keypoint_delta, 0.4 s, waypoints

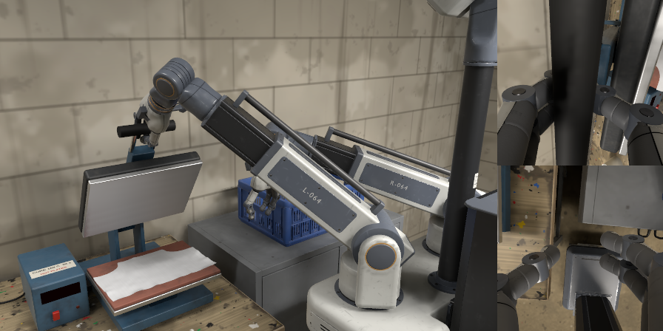R 27 479 1151, -16 96 23, 72 -5 69, 37, tips 0 -28 146, 12 27 147, -12 26 147. L -261 228 1039, -45 62 64, 36 79 -50, 0, tips 0 8 145, 12 -4 147, -12 -5 147. Camera 1595, 0 28 96, 100 1 0

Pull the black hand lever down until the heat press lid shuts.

R500500500503500503497500497t500500500i500500500m500500500 L517522476511518483509521486t500486492i500512494m500512494
